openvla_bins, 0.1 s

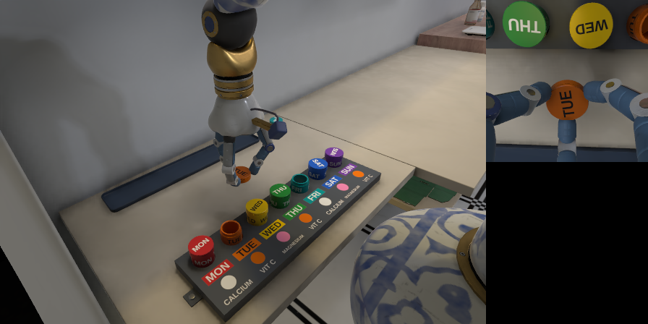R -6 15 543, 5 82 57, -97 17 -16, 32, tips 0 -24 146, 22 13 147, -20 12 146. Base. Camera 395, -5 -83 -56

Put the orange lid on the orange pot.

125 138 115 128 128 128 32 128 128 128 128 128 128 128 128 128 128 128 128
